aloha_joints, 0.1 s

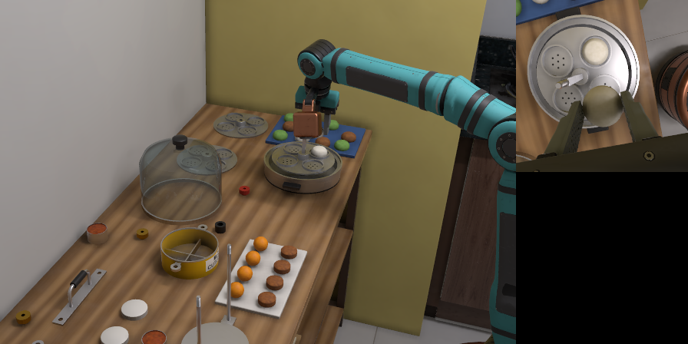R joints 38 5 87 -11 83 -112, 557 -450 175, -6 -21 -98, -96 26 0, 45. Camera 659 1252 1019, 3 -86 -50, -100 -5 3
[0.671, 0.089, 1.514, -0.199, 1.452, -1.959, 0.41]

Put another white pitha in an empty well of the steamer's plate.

[0.670, 0.087, 1.621, -0.198, 1.348, -1.936, 0.40]
